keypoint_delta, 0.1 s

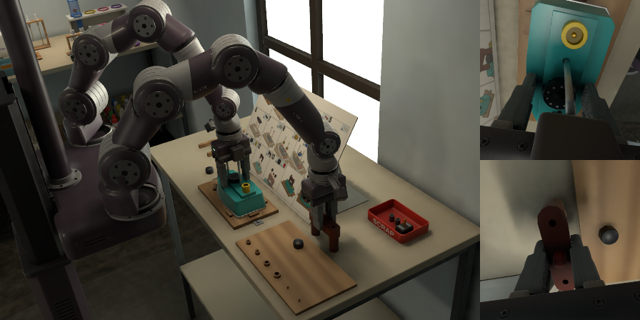R 127 780 1007, 0 100 0, -89 0 -46, 27. L -90 767 1209, 0 100 0, -89 0 -46, 58. Base. Camera 1664, -5 51 86, 100 10 0

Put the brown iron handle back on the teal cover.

R499498500476500487524500512 L499499500 B500500500
